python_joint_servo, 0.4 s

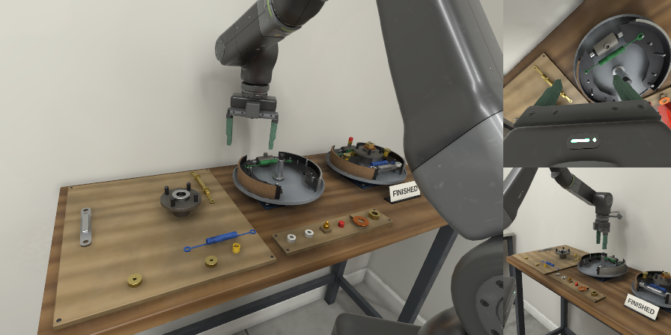R joints -39 49 65 0 65 34, 569 326 115, 0 0 -100, 9 -100 0, 98. Torso joints 495. Base. Camera -142 242 386, 90 9 -43, 15 -99 9
arm.servo_j([-0.679, 0.857, 1.142, -0.005, 1.142, 0.589])
arm.gripper.move(0.098)
torso.move(0.495)
base.move(0.000, 0.000, 0.000)

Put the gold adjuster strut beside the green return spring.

arm.servo_j([-0.817, 0.898, 1.138, 0.001, 1.105, 1.402])
arm.gripper.move(0.110)
